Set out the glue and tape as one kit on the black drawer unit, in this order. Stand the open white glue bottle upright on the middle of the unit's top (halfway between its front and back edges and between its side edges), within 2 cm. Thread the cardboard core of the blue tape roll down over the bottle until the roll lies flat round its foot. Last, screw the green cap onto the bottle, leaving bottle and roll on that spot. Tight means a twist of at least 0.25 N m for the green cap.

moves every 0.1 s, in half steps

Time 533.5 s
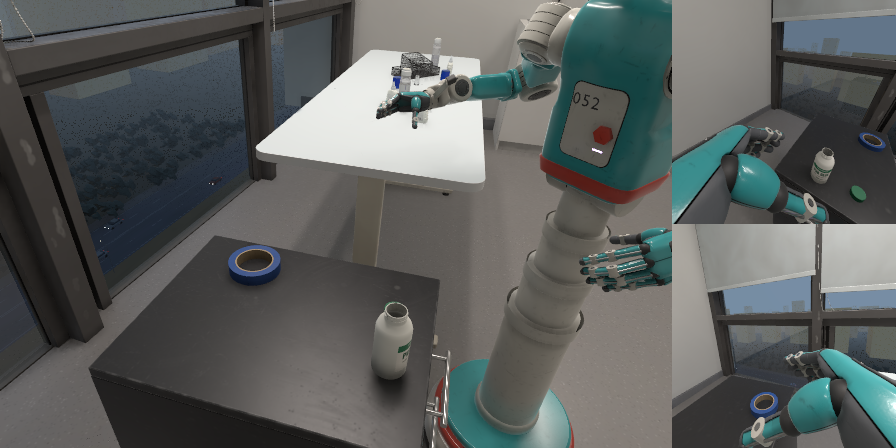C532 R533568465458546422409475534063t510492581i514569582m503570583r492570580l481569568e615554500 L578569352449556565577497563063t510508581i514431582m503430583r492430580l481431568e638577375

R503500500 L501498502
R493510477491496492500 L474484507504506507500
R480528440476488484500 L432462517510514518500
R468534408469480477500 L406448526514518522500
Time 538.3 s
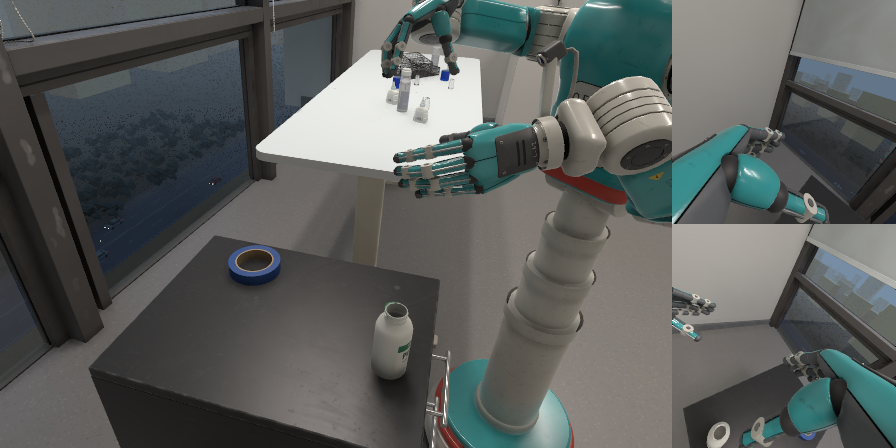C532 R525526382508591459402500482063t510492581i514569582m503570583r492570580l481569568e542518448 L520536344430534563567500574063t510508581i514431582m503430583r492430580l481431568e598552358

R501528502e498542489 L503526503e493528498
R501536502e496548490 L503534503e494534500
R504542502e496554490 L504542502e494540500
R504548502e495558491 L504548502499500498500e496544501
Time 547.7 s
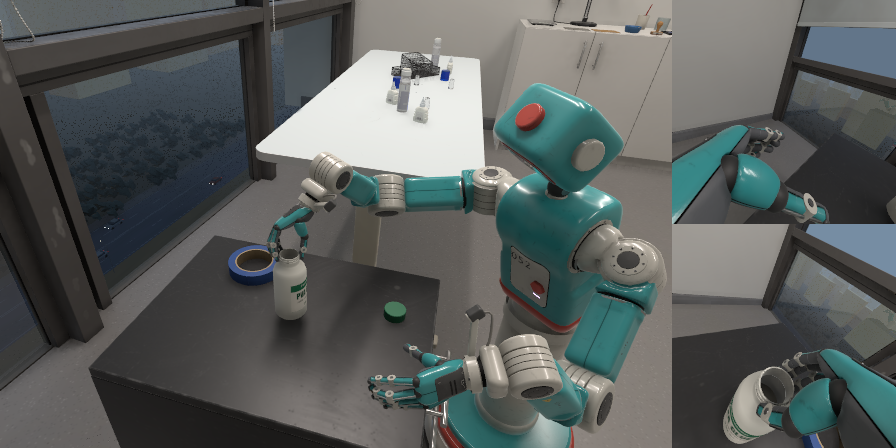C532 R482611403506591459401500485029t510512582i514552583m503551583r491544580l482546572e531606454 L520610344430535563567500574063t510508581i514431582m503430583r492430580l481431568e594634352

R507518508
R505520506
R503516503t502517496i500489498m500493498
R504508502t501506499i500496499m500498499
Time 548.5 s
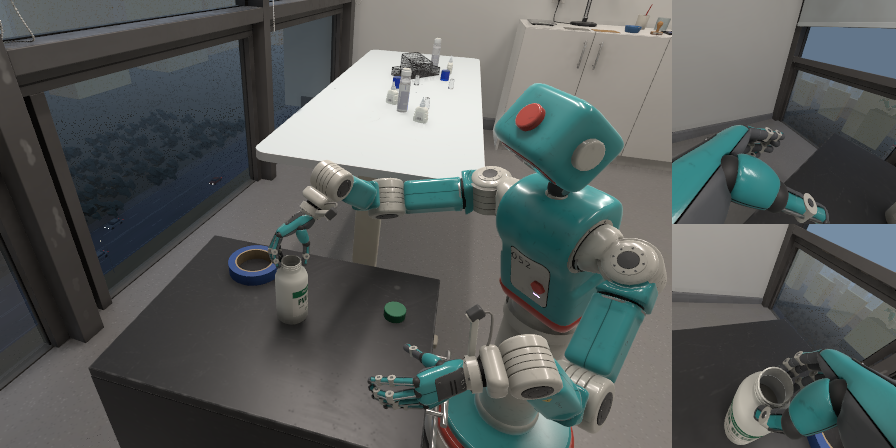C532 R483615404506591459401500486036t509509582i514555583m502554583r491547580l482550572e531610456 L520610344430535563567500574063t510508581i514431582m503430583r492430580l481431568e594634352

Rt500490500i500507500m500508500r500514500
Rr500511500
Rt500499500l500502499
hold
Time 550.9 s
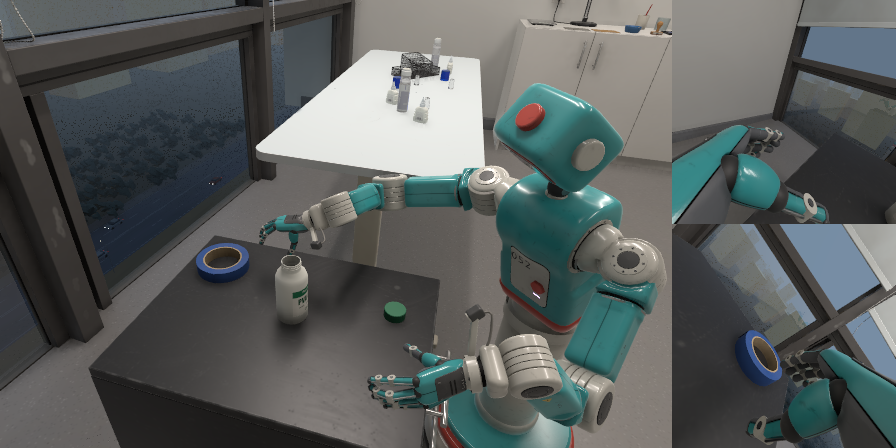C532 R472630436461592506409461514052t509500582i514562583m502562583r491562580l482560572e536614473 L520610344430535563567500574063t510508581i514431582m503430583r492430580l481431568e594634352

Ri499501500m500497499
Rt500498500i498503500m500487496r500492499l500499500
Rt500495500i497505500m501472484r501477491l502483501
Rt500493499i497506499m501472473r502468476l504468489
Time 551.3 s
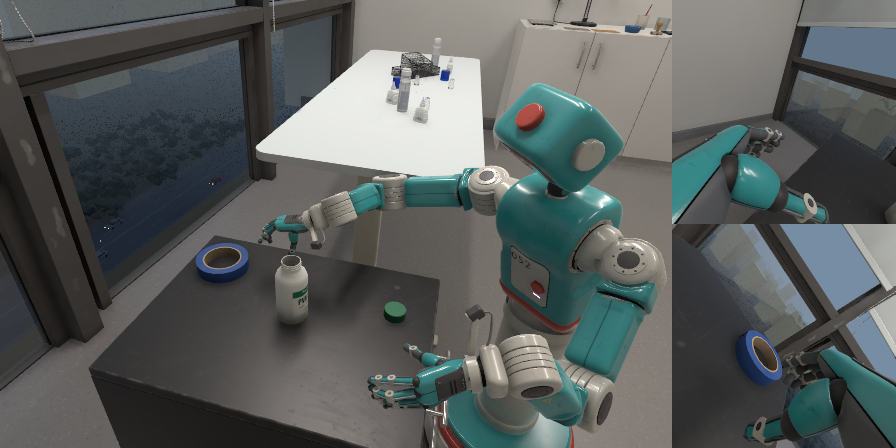C532 R472629436461592506409461514047t509496582i512567583m503541573r492545576l484549573e536614473 L520610344430535563567500574063t510508581i514431582m503430583r492430580l481431568e594634352

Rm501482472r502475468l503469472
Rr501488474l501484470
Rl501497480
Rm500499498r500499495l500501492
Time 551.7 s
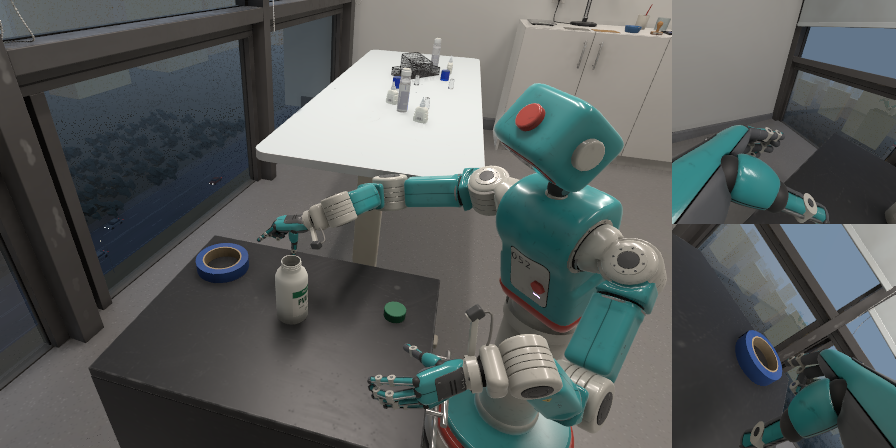C532 R472629436461592506409461514047t509492581i510569582m504529550r493527545l486525542e536614473 L520610344430535563567500574063t510508581i514431582m503430583r492430580l481431568e594634352

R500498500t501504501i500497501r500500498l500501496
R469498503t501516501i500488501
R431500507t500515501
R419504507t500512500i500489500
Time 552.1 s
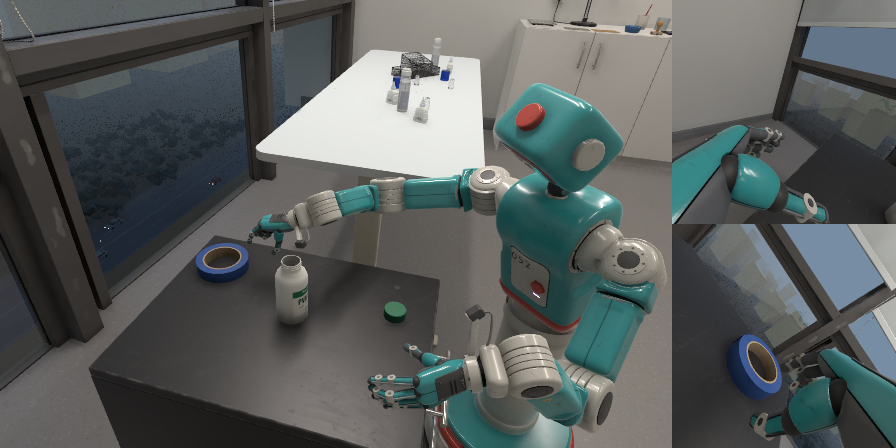C532 R462630437462592506409461514027t510506582i510558583m504529549r493527544l486526539e534614468 L520610344430535563567500575063t510508581i514431582m503430583r492430580l481431568e594634352

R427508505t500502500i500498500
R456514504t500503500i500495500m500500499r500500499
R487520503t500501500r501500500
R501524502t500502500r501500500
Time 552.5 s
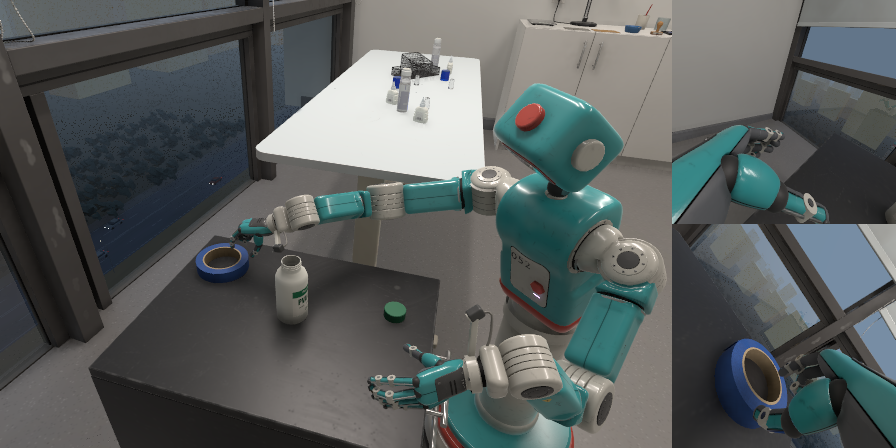C532 R454634438462592506409461514021t510509582i510552583m504529549r494527543l486526539e532612459 L520610344430535563567500574063t510508581i514431582m503430583r492430580l481431568e594634352

R506526500i500498500r500500501
R506524500t500508499i500492499r499500499
R506520500t500502500i500497500r499500500
R506516500i500501500
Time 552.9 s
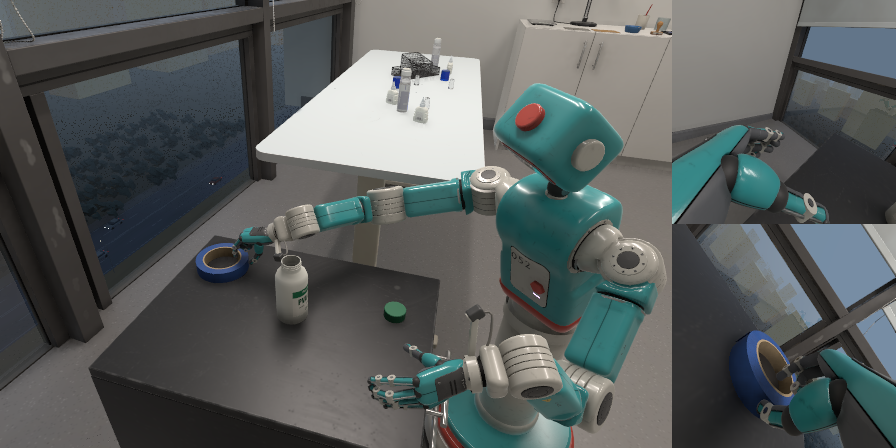C532 R454639438461592506409461514015t510513582i510548583m504529548r493527543l486526539e532614458 L520610344430535563567500574063t510508581i514431582m503430583r492430580l481431568e594634352

R506514500t500497500m500500501
R506512500
R506512500t500499500
R504508502
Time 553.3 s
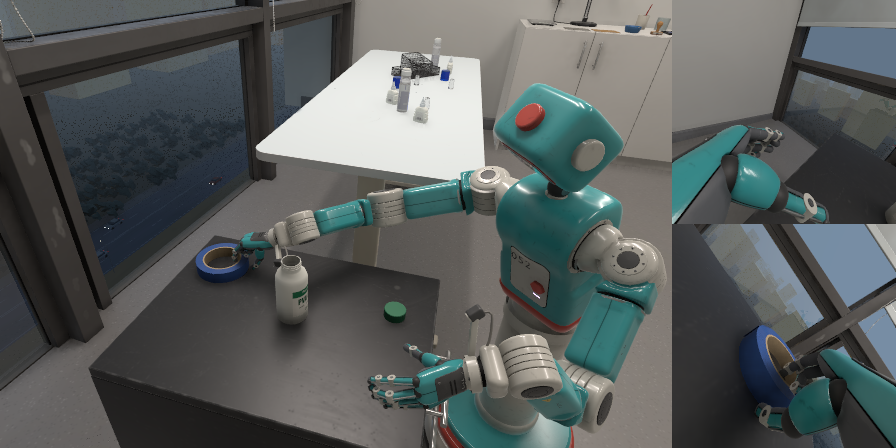C532 R454642437461592506409461514019t510511582i510551583m504529549r493527544l486526539e533616458 L520610344430535563567500574063t510508581i514431582m503430583r492430580l481431568e594634352

hold
hold
Rt500504500i500496500
Rt500505500i500495500
Rt500505500i500495500
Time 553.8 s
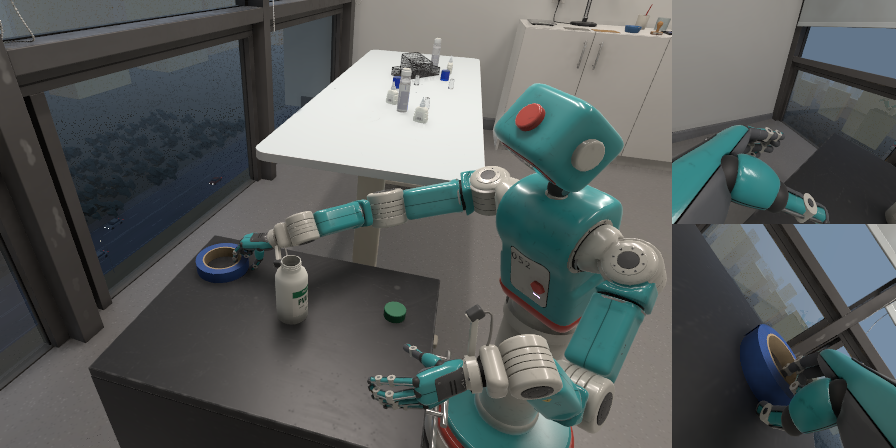C532 R454642438461592506409461514014t510514582i510548583m504529549r493527544l486526539e533616458 L520610344430535563567500574063t510508581i514431582m503430583r492430580l481431568e594634352

R506496500t500505500i500494500
Rt500504500i500494500
Rt500504500i500494500
Rt500501499i500497499
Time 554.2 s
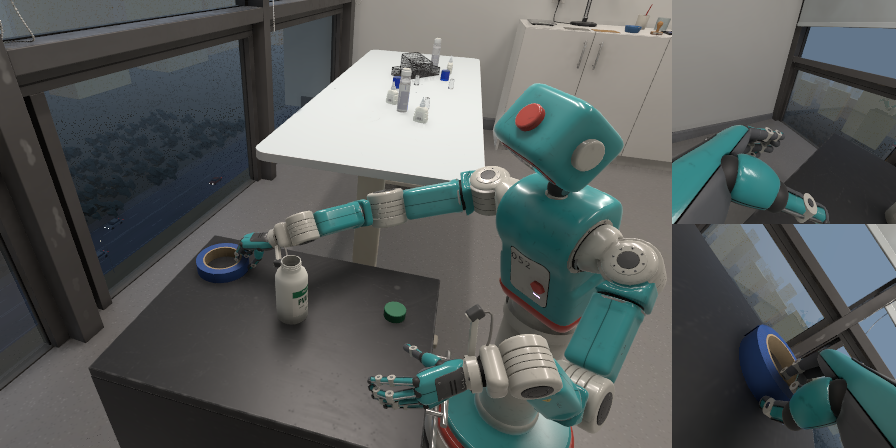C532 R454642438461592506409461514008t510517582i510543584m504529549r493527544l486526539e533616458 L520610344430535563567500574063t510508581i514431582m503430583r492430580l481431568e594634352

Rt500507498i501492497m500500499r500500499
Rt501513496i502488495m500500498r500500498l500500498
Ri502489496l501500498
Rm500500498r500500498
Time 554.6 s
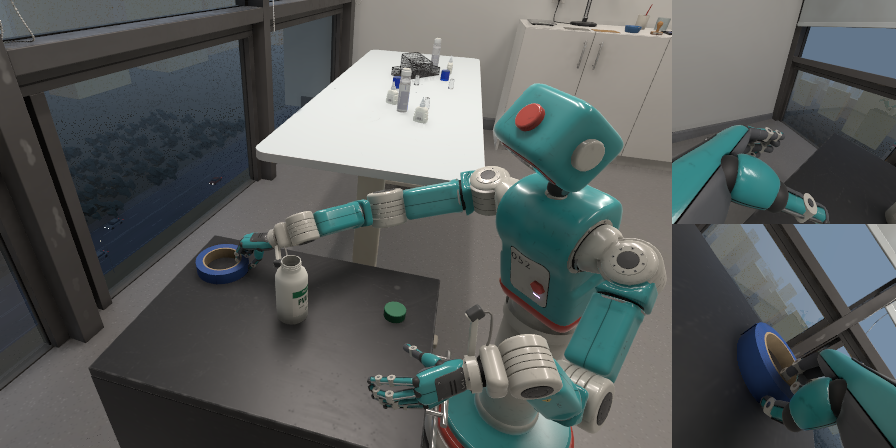C532 R454642438462592506409461514006t510518582i511541582m504529548r493526542l486526537e533616458 L520610344430535563567500574063t510508581i514431582m503430583r492430580l481431568e594634352

Rm500500498r500500498l501500498
Rm500500498
hold
Rm500500498r500500498l500500498
hold
R506496500
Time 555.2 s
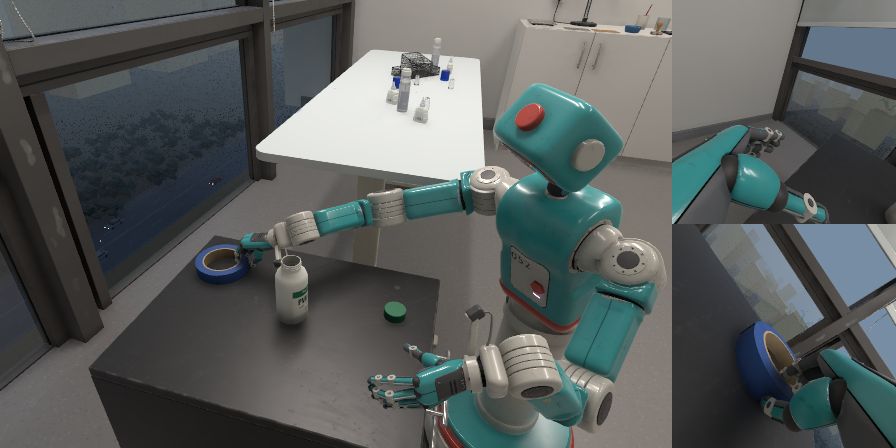C532 R454642438462592506409461514006t510518582i511541583m504529544r493526539l486526534e533616458 L520610344430535563567500574063t510508581i514431582m503430583r492430580l481431568e594634352

Rm500500498r500501499l500501499
hold
hold
R507468499
R510438499
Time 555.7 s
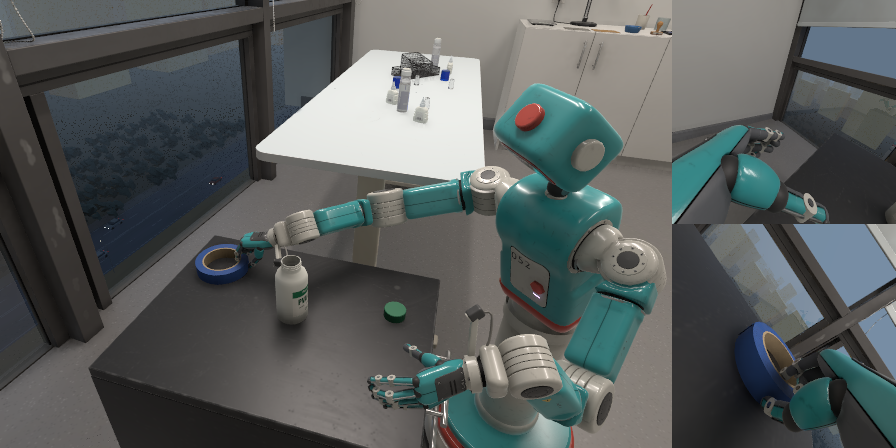C532 R454640437462592506409461514007t510518582i511542583m504529543r493527538l486527534e532615458 L520610344430535563567500574063t510508581i514431582m503430583r492430580l481431568e594634352

R519426491501496502500
R531426484501490502500t503512497m500501499r500501499e497474521
R541428475500486500500
R550430469500484500500
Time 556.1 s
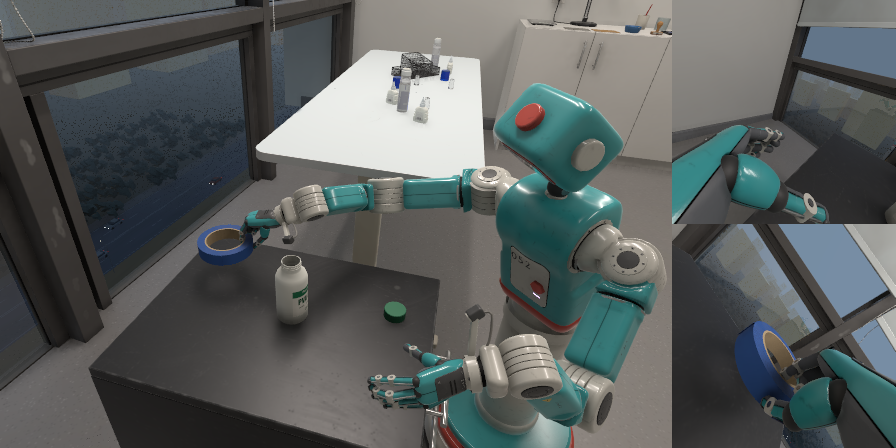C532 R459625434461592504408461508007t510519582i511542583m504530542r493528537l486527534e532610464 L520610344430535563567500574063t510508581i514431582m503430583r492430580l481431568e594634352

R552430465500482500500
R552430465500482500500
R553436467500484500500
R556444464500484500500
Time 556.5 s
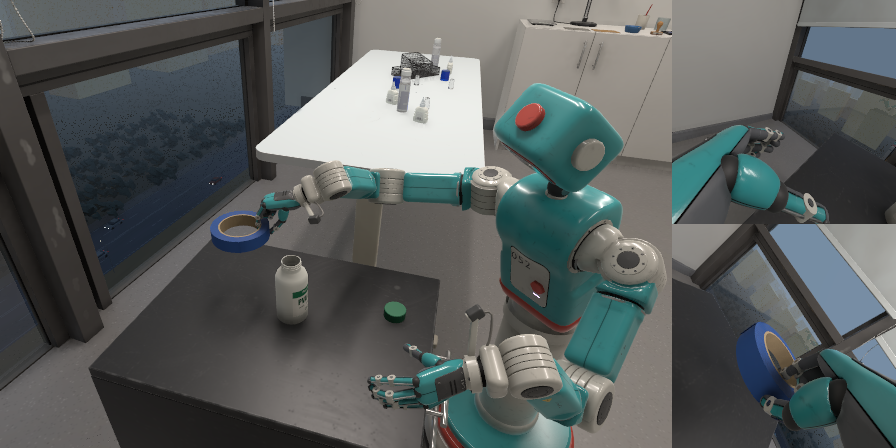C532 R469611427461592499408461497007t511519582i511542583m504530542r493528537l486527534e532606466 L520610344430535563567500574063t510508581i514431582m503430583r492430580l481431568e594634352

R561456460500480500500
R563468456498478501500
R567482455498476501500
R570496452500474500500
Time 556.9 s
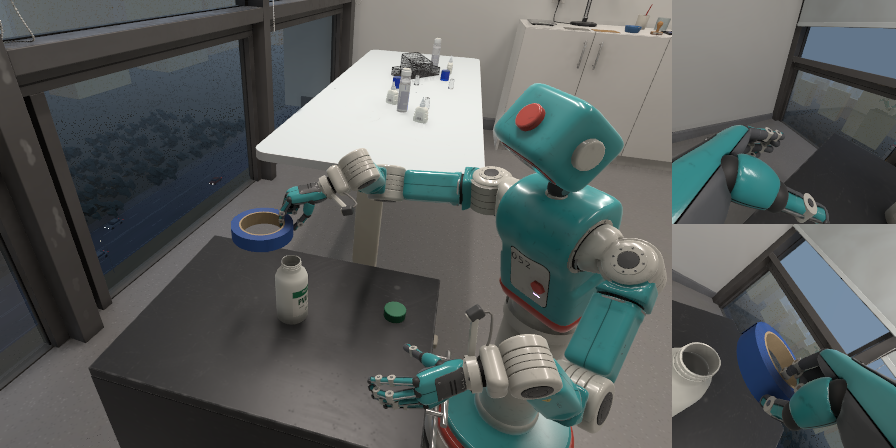C532 R482604417461592493410460483007t511519582i511542583m504530542r493528537l486527534e532605466 L520610344430535563567500574063t510508581i514431582m503430583r492430580l481431568e594634352

R573504450500474500500e499504496
R570508452500476500500
R546504471500484500500
R518502490
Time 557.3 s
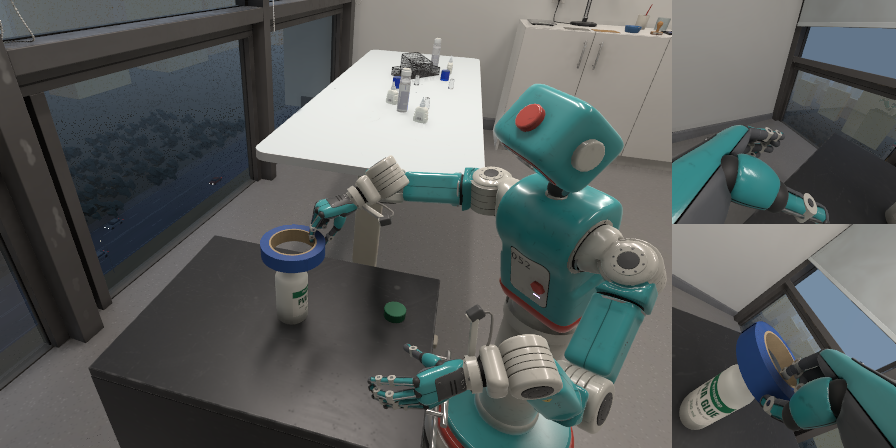C532 R495605408463592487414461468007t511519582i511542583m504530542r493528537l486527534e532606465 L520610344430535563567500574063t510508581i514431582m503430583r492430580l481431568e594634352

hold
R501498502
hold
hold
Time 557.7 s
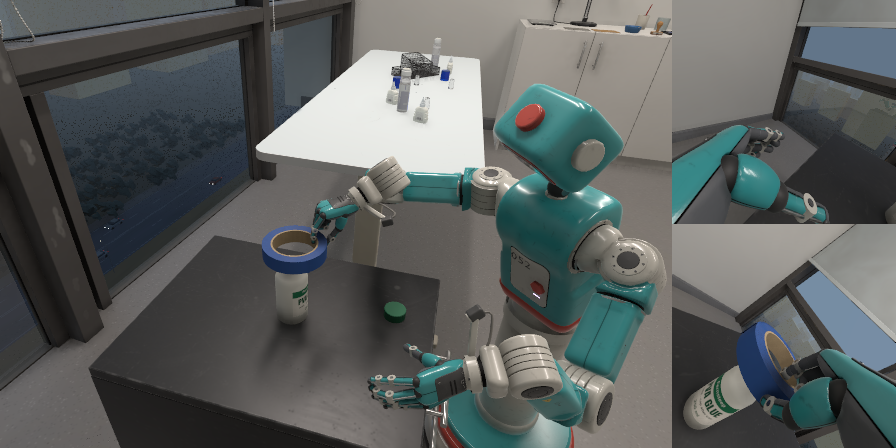C532 R495606408463592487414461468007t511519582i511542583m504530542r493528537l486527534e532606465 L520610344430535563567500574063t510508581i514431582m503430583r492430580l481431568e594634352

hold
R500500500
hold
hold
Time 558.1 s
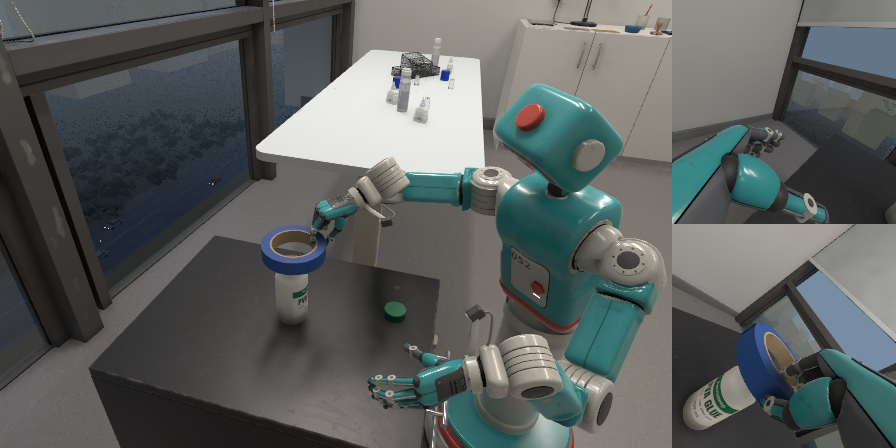C532 R495606408463592487414461468007t511519582i511542583m504530542r493528537l486527534e532606465 L520610344430535563567500574063t510508581i514431582m503430583r492430580l481431568e594634352

hold
R502512506
R501530510
R501544507
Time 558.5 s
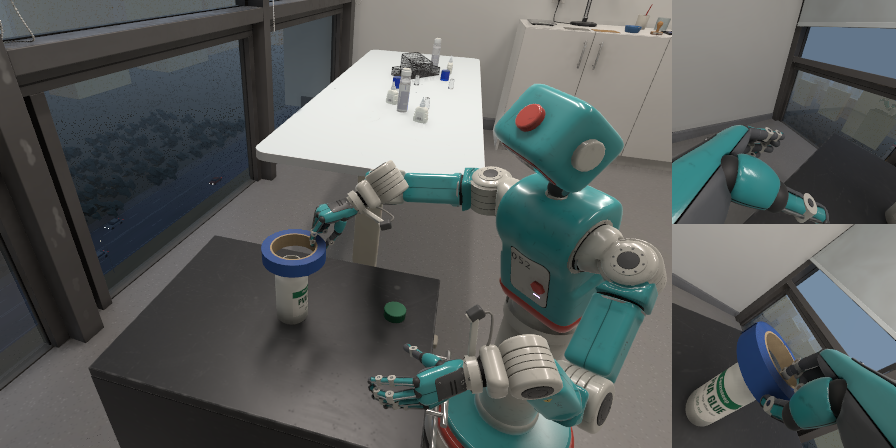C532 R495609409463592487414461468007t511519582i511542583m504530542r493528537l486527534e533608467 L520610344430535563567500574063t510508581i514431582m503430583r492430580l481431568e594634352

R501552504
R503556500
R503558500
R503558500
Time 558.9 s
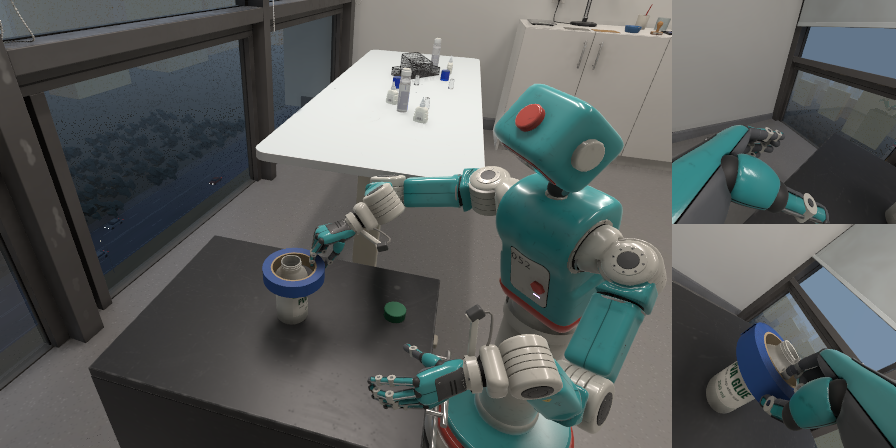C532 R495621409463592487414461468007t511519582i511542583m504530542r493528537l486527534e535613470 L520610344430535563567500574063t510508581i514431582m503430583r492430580l481431568e594634352

R501558502
R501560502
R503558500
R503550500
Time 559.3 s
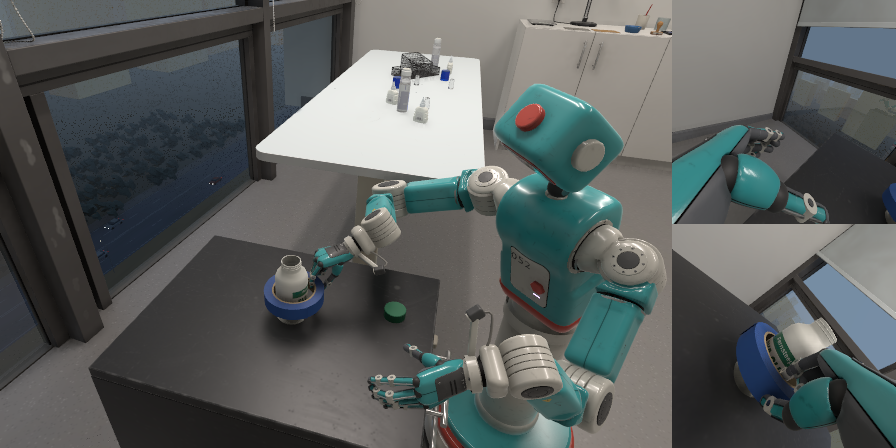C532 R495634409463592487414461468007t511519582i511542583m504530542r493528537l486527534e537619471 L520610344430535563567500574063t510508581i514431582m503430583r492430580l481431568e594634352

R503540500
R503532500e503508497
R503524500t501509498i500492498
R501514502t501503499i500497499
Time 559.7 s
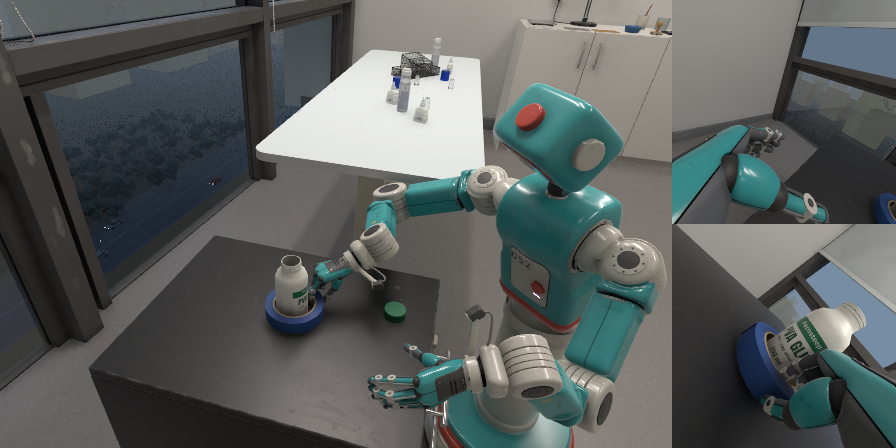C532 R495642409463592487414461468007t511519582i511542583m504530542r493528537l486527534e538621472 L520610344430535563567500574063t510508581i514431582m503430583r492430580l481431568e594634352

R503504500t500499500i500501500
Rt500496500i501503500
hold
R501498502
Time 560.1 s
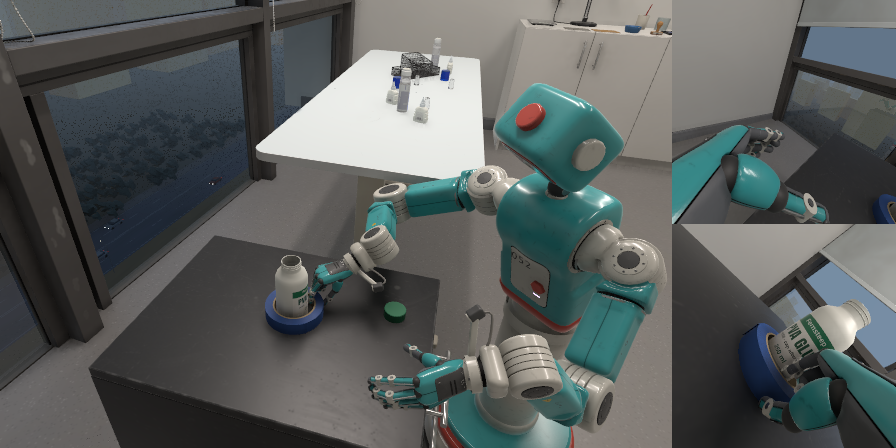C532 R495642409463592487414461468012t511516582i511545583m504530542r493528537l486527534e538621472 L520610344430535563567500574063t510508581i514431582m503430583r492430580l481431568e594634352

Ri500501500m500499502r500500501l500500501
Ri499501500m500500504r500498502l500499502
Rt499500500m500500504r500499504l500499504
Rm500500504r500499503
Rm500500503
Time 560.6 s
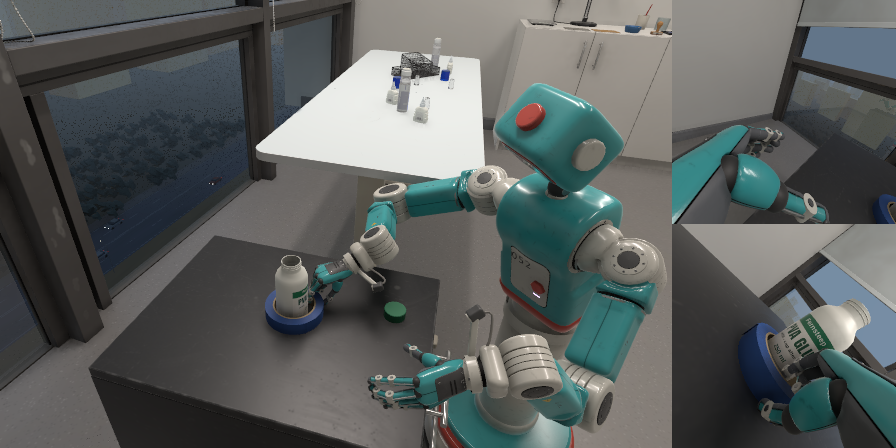C532 R495642409463592487414461468013t510515582i510546583m504529546r494527541l486526537e538621472 L520610344430535563567500574063t510508581i514431582m503430583r492430580l481431568e594634352

Rr500500501
R503488500r500500501l500500501
R503468500m500500501r500500501
R513452497r500500501
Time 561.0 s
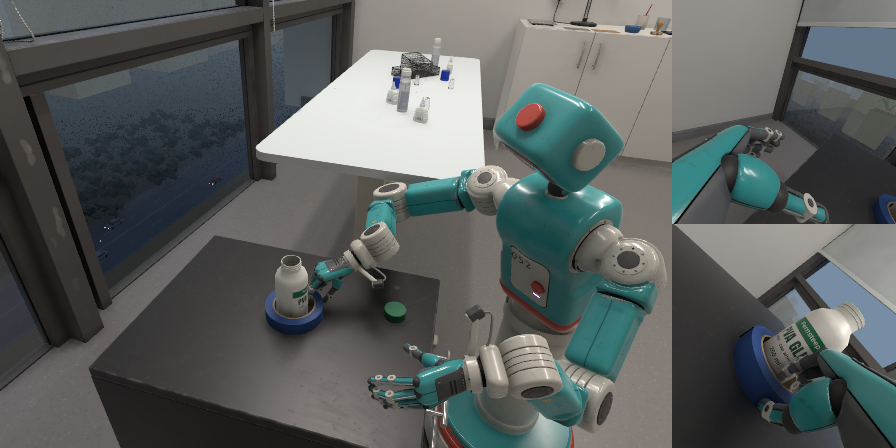C532 R495640409463592486414461468013t510515582i510547583m504529548r494527542l485526538e538620472 L520610344430535563567500574063t510508581i514431582m503430583r492430580l481431568e594634352

R528446489r500500502l501500501
R551456485501504492500
R576474487504512478500
R593488488508518469500
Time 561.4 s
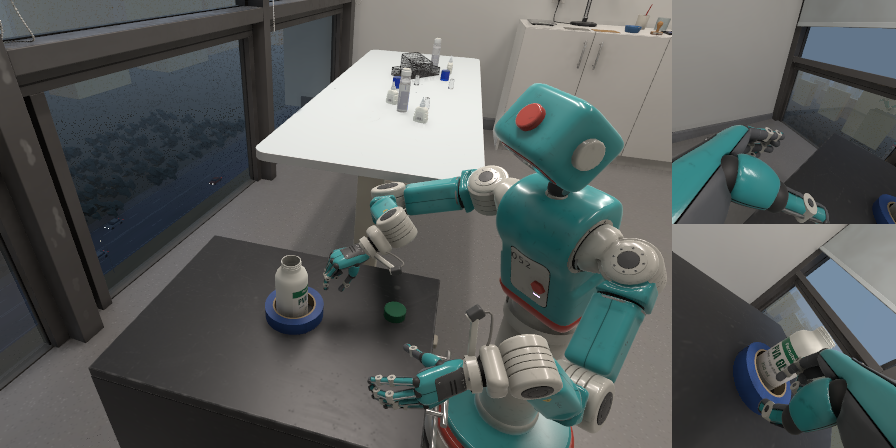C532 R505631407469595489410467471013t510515582i510547583m504529548r494527544l486526539e536618468 L520610344430535563567500574063t510508581i514431582m503430583r492430580l481431568e594634352

R600494490510522465500e486498441
R603498490508522464500e481472442
R604498492508520464500e476428452
R580498497510516472500e481422466
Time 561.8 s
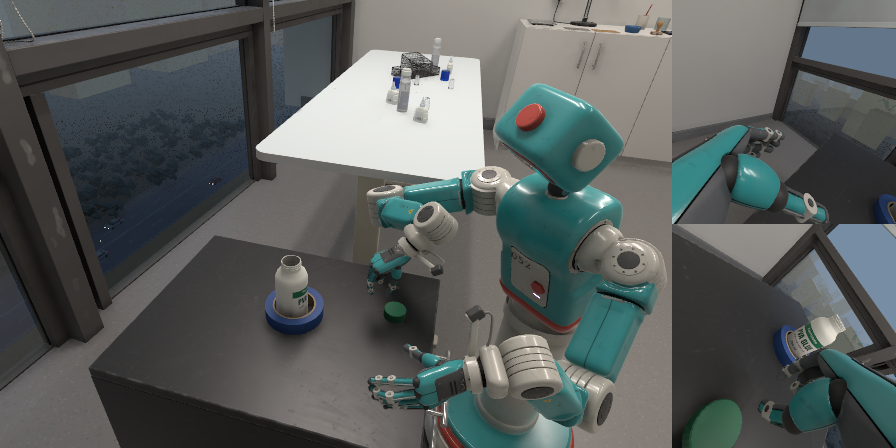C532 R527631404494600497402493484013t510515582i510547583m504529548r494527544l486526539e531612456 L520610344430535563567500574063t510508581i514431582m503430583r492430580l481431568e594634352

R540498503507510486500e493456482
Re499488496
R501500502
hold
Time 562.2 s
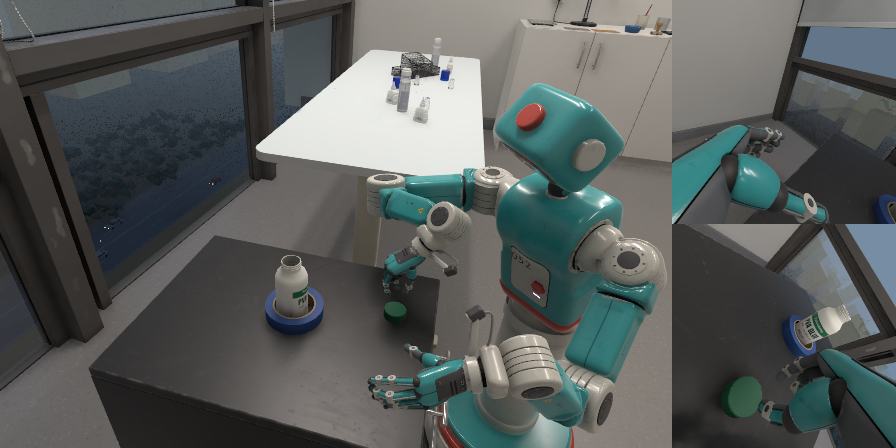C532 R532631404499600500401500488013t510515582i510547583m504529548r494527544l486526539e530606454 L520610344430535563567500574063t510508581i514431582m503430583r492430580l481431568e594634352

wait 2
Rt500499500i500502500m500500501
Rt500495501i500507501m500500508
Rt500487501i501514501m499509523
Rt500481500i503519500m499524531
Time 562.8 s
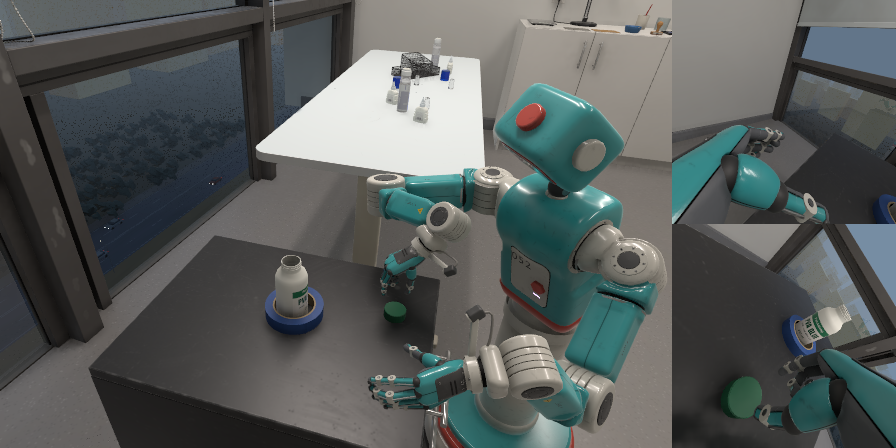C532 R532631404500600500401500488028t510507583i511557584m503532565r494527544l486526539e530606454 L520610344430535563567500574063t510508581i514431582m503430583r492430580l481431568e594634352

Rt500482498i504516498m500538524
Ri504509498m501530511
Rm501520502
hold
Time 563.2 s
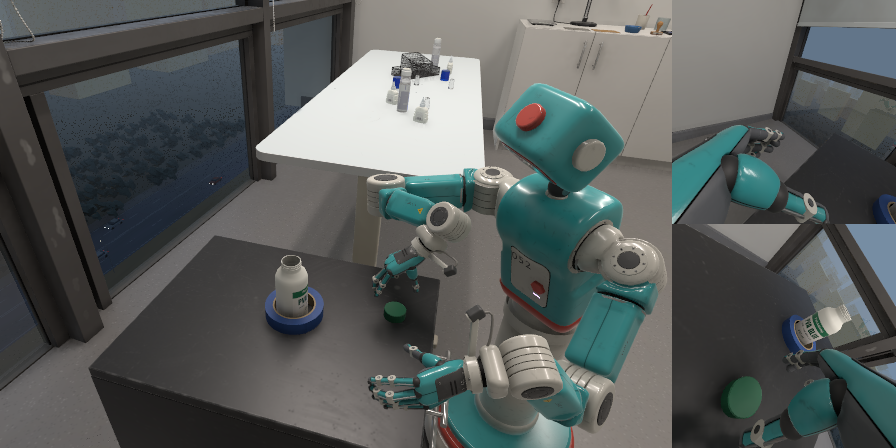C532 R532631404500600500401500488063t510492581i515569582m504568583r494527544l486526539e530606454 L520610344430535563567500574063t510508581i514431582m503430583r492430580l481431568e594634352

hold
Rm500501500
R503510500t500508501i500492501m500495500
R503530500e501504504
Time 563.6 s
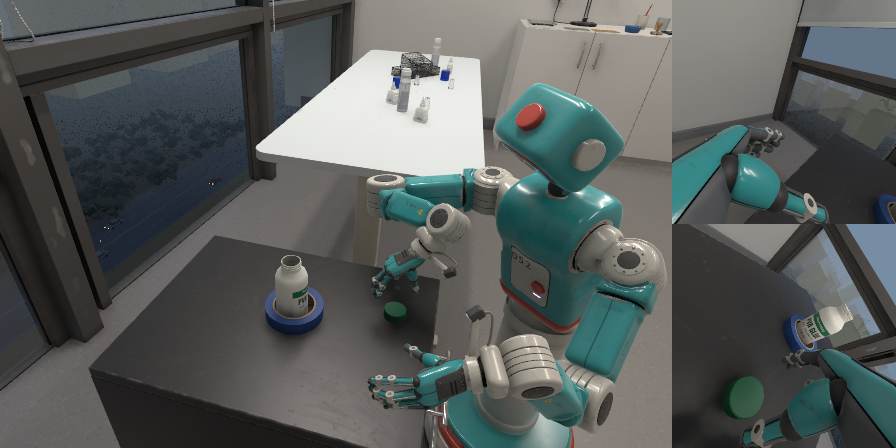C532 R532633404500600500401500488060t510496582i515565583m504567583r494527544l486526539e531606454 L520610344430535563567500574063t510508581i514431582m503430583r492430580l481431568e594634352

R503542500t500507501e501502504
R503542500t500503500i500498500m500496500e500500506
R503536500t500501500i500501500m500499500e500504503
R501530502t500506500i500497500m500498500r500500499e501508502
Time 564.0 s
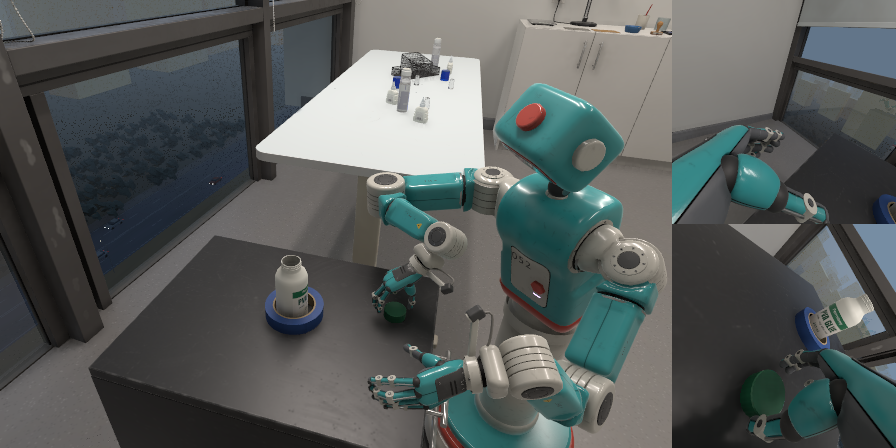C532 R532641404500600500401500488052t510501582i515562583m504564583r494527544l486526539e531607455 L520610344430535563567500574063t510508581i514431582m503430583r492430580l481431568e594634352

R501520502t500501500i500499500m500497500r500500499
R501510502t500507500i500497500
Rt500498500i500501500r500500501
Rt500497500
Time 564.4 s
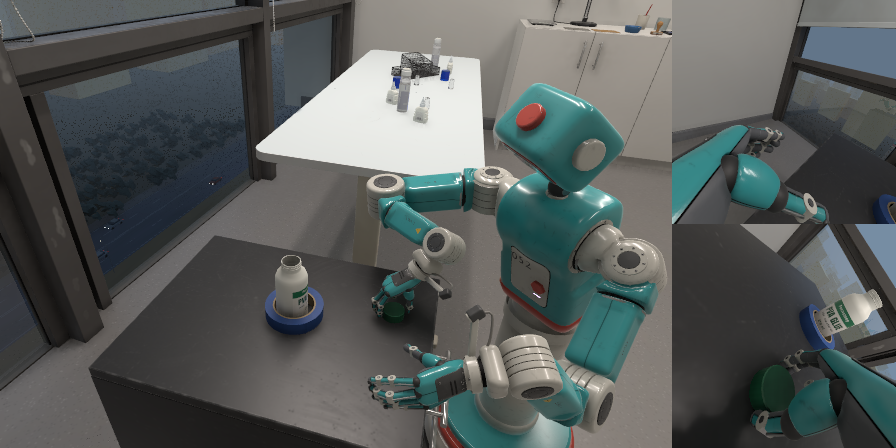C532 R532643404500600500401500488046t510504582i515560583m504561583r494526544l486526539e531608456 L520610344430535563567500574063t510508581i514431582m503430583r492430580l481431568e594634352

Rt500504500i500496500m500495500
Rt500504500i500496500
Rm500495500
Rt500503500i501496500m500495500
Rm500495500
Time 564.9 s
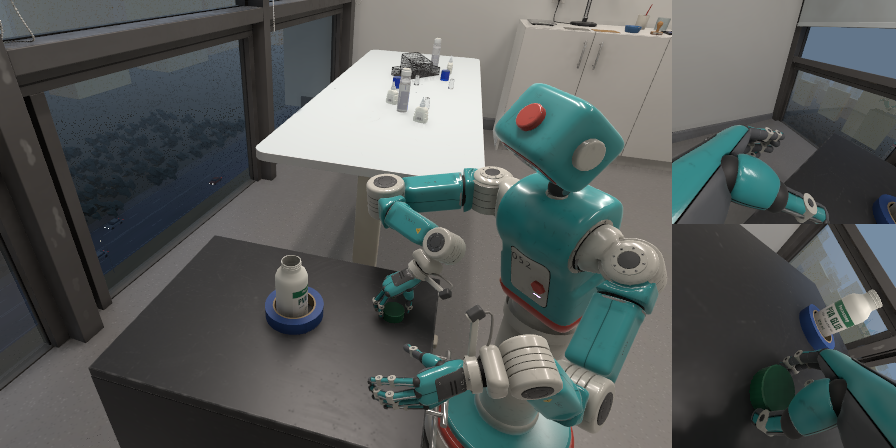C532 R532643404500600500401500488039t510506582i515556583m504556583r494527544l486526539e531608456 L520610344430535563567500574063t510508581i514431582m503430583r492430580l481431568e594634352

Rt500499500i500496500m501500500
Rt500502500i499500500m500498500
Rt501511499i499497500m500495499r500500498l500500499
Rt501518497i499494499m500491498l500500498
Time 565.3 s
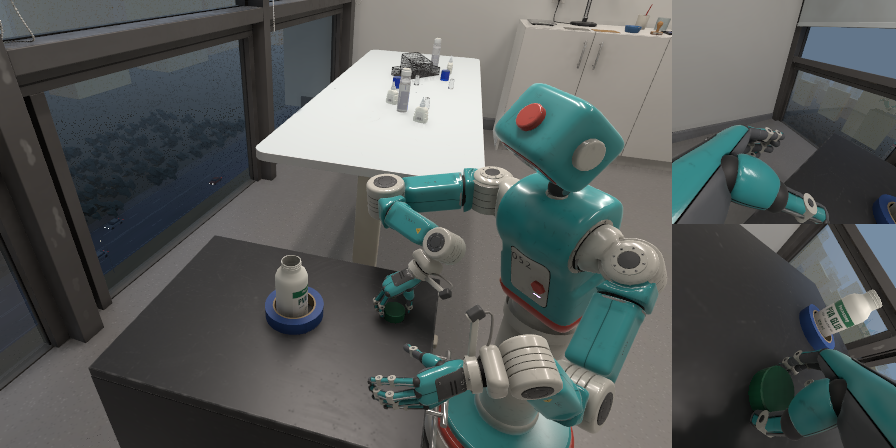C532 R532643404500600500401500488038t510506582i515555583m504555583r494527544l486526539e531608456 L520610344430535563567500574063t510508581i514431582m503430583r492430580l481431568e594634352

Rt501519497i500492499
Rt501519496i500490498m500489497r500500498l500500498
Rm500488497
Rr500500498l500500498
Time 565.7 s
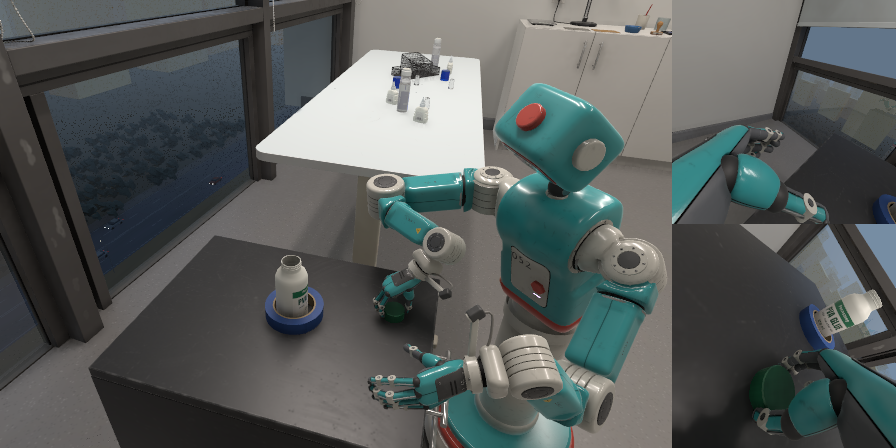C532 R532643404500600500401500488036t510508582i516553582m504554583r494526541l486526537e531608456 L520610344430535563567500574063t510508581i514431582m503430583r492430580l481431568e594634352

Ri499491499r500500498
hold
R501492502 L498500507501500502500
R498466501m499490497r500500498l500501499e497476500 L483510539503498503500
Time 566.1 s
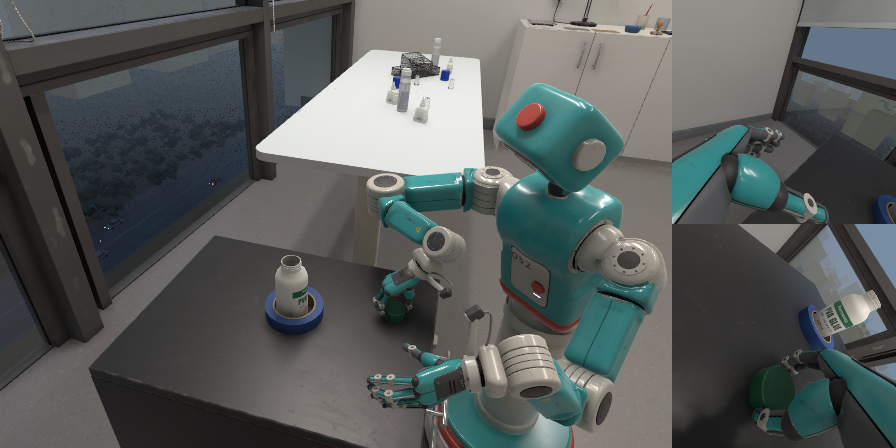C532 R532642404500600500401500488036t510507582i516553582m505554583r494526539l486526535e531608456 L519610345430534563566500575063t510508581i514431582m503430583r492430580l481431568e594634353

R490436501500498500500e497458505 L465518573503496503500e485520534
R466424500500480500500 L457522591503496503500e487514530
R443424499500460500500 L455524592502496506500e488508523
R426426498500450500500 L455524592502496506500e484504522
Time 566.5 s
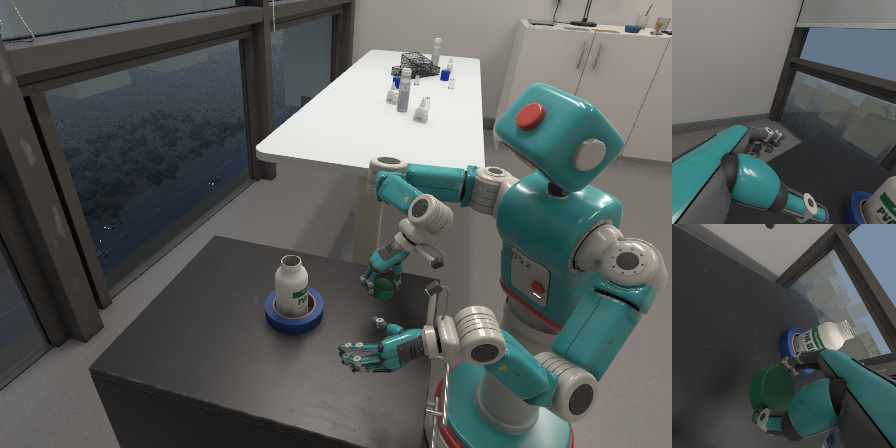C532 R523627404500600500405500469036t510507582i516553582m504554582r494526538l486527534e531599461 L510615363427530561564500577063t510508581i514431582m503430583r492430580l481431568e591637359

R419430499500448500500 L455524592504496505500e477498525
R415436500500446500500 L457524591504496505500e472494529
R412442500500444500500 L457524591504496505500e468490533
R408452498501440502500 L456524589504496505500e464490544
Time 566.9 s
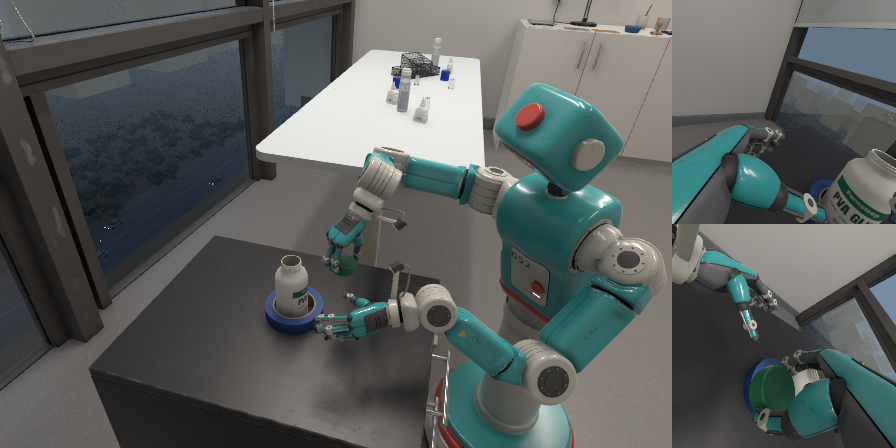C532 R504614404501600500424501435036t510507582i516553582m504554582r494526538l486527534e532595465 L500621383424527560562500579063t510508581i514431582m503430583r492430580l481431568e586636365

R408462498500438503500 L459522584504496505500e464488550
R429474498500452503500 L470516557e473486536
R457486500501470502500 L484508530e483486517
R473492500501480502500 L489504515e487488509
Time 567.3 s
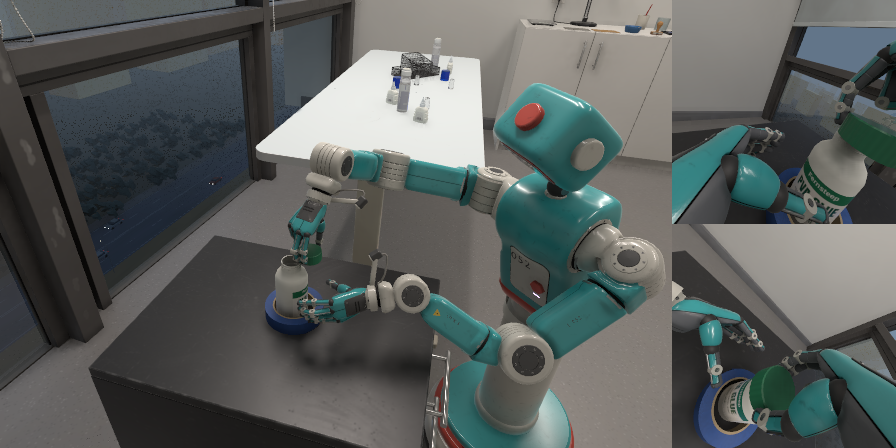C532 R490609403500600500447500415036t510507582i516553582m504554582r494526538l486527534e531593458 L494624394423525559561500579063t510508581i514431582m503430583r492430580l481431568e580634372

R475492498501482502500 L491504514e488488511
R475492498501482502500 L491502514e488488511
R473490500501482502500 L489502515501500502500e486488512
R474492501500482500500t500520496m501490498r500501500l500501499 L489504515e486486512
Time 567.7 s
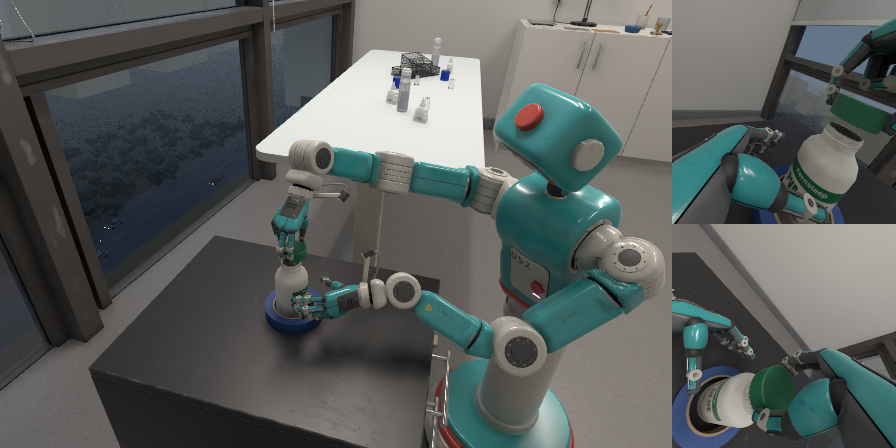C532 R483607403500600500459500409036t510507582i516553582m504554582r494526538l486527534e531590448 L491625397423524559561500579063t510508581i514431582m503430583r492430580l481431568e578632375

R490496501500488500500 L482504519e482478519
L473508524e474468528
L470508526e471462531
R507502505500500500500 L474506522e475462529
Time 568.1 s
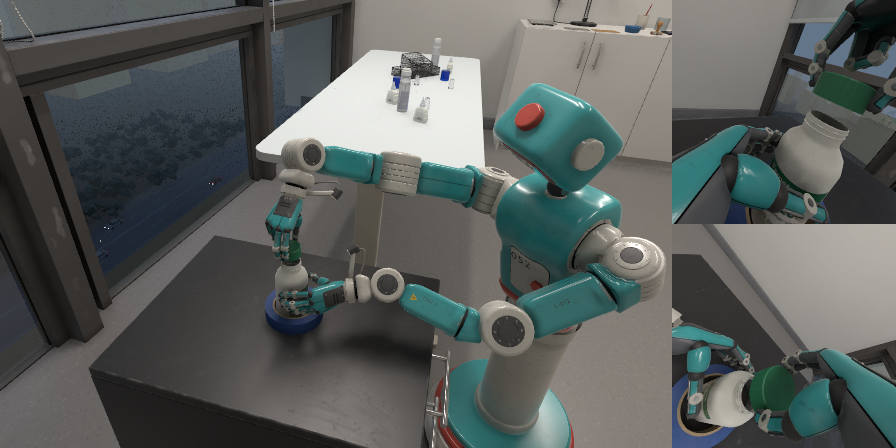C532 R482607403500600500463500407036t509508582i516553582m505554583r494527537l486528534e533587440 L484627402423524559561500579063t510508581i514431582m503430583r492430580l481431568e574627379

L486502512e483472520
L497500503
Rt503519496r499501499
hold
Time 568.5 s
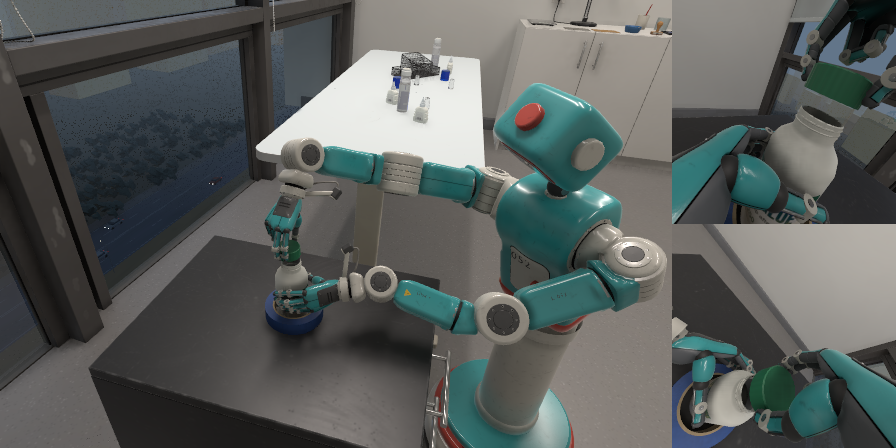C532 R482607403500600500463500407036t509508582i516553582m505554583r493528537l486528534e534586439 L483627403423524559561500579063t510508581i514431582m503430583r492430580l481431568e572624382

hold
R513504502
R514510504
R515514505 L506498500
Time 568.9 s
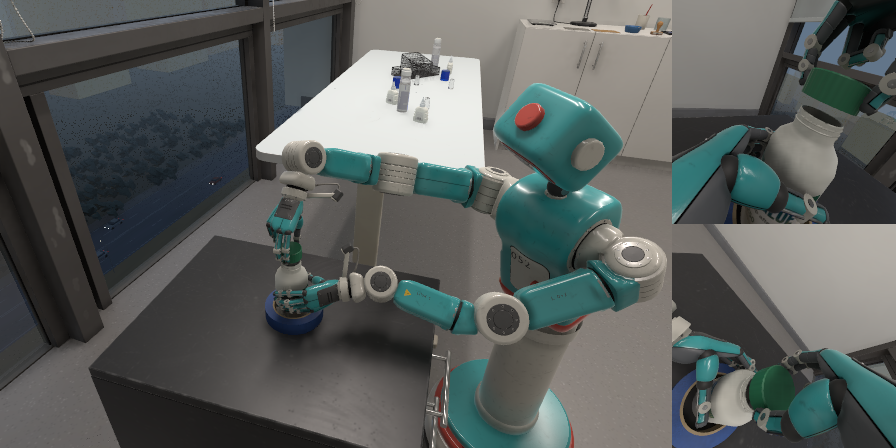C532 R482609403500600500463500407036t510508582i516553582m505554583r493528537l486528533e532588443 L483627403423524559561500579063t510508581i514431582m503430583r492430580l481431568e572624382

R514512504
R510514502
R508516501
R508518501
